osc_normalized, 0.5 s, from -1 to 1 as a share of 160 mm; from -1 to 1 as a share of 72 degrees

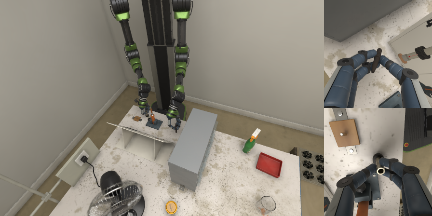R 468 -42 835, -7 2 -100, -96 26 7, 4, tips 0 -10 145, 12 11 146, -12 12 146. L 624 237 884, 40 21 -89, 62 -78 9, 0, tips 0 9 146, 12 -11 147, -12 -3 144. Base. Camera 1327 387 1915, -64 -21 -74, -20 97 -10

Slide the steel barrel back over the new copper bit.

[0.019, 0.023, 0.635, 0.000, 0.000, 0.000, 1.00, 0.000, 0.000, 0.000, 0.000, 0.000, 0.000, 0.000, 0.000, 0.000, 0.000, 0.000, 0.000, 0.000, 0.000, 0.000, 1.00, 0.000, 0.000, 0.000, 0.000, 0.000, 0.000, 0.000, 0.000, 0.000, 0.000, 0.000, 0.000]
